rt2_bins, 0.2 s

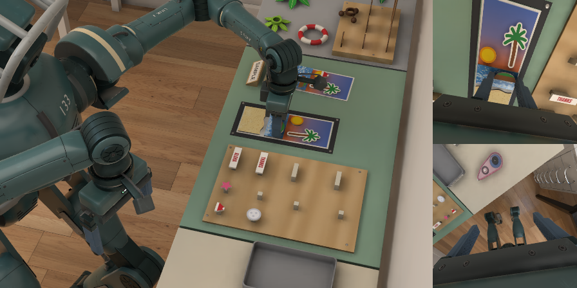R 407 -87 259, 0 0 -100, 0 -100 0, 110. L 372 453 18, -1 0 -100, 38 -92 0, 43. Base. Camera 972 -547 1234, -41 53 -74, 80 60 -2

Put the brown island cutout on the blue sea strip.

0 128 128 128 128 128 128 0 128 128 125 128 128 126 164 128 128 128
